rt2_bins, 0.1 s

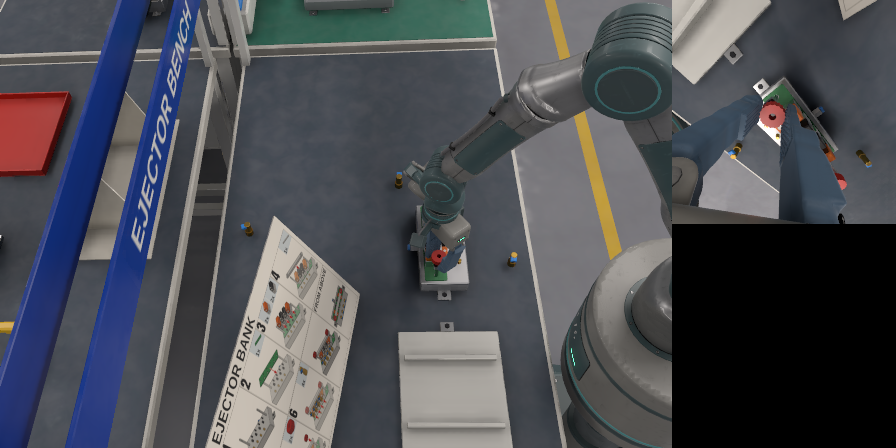R 460 -105 110, 1 0 -100, 70 -72 0, 28. Base. Camera 469 581 1227, 15 -54 -83, -98 -18 -6

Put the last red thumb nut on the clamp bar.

0 126 127 128 128 128 86 203 128 128 128
